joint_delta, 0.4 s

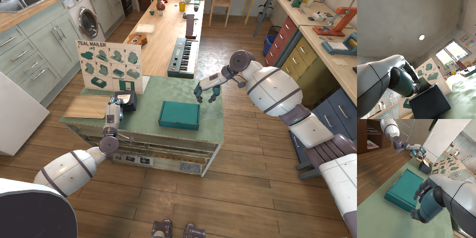R joints 61 32 -49 91 82 -78 -49, 677 -61 939, 0 0 -100, -1 100 0, 31, tips 21 32 153, 30 84 155, 6 84 155. L joints 0 49 -22 111 -80 -50 118, 609 403 903, 87 21 -44, -43 -9 -90, 0, tips 22 -57 150, 28 -71 153, 5 -72 153. Torso joints 537. Base. Head 8 55. Camera 142 11 1504, 57 8 -82, 14 -99 0

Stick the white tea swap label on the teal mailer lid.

R502500500499500499500501t500500500i500501500m500500500 L504524512625646493338500t503478489i501519492m501509496 B500500500 E500499
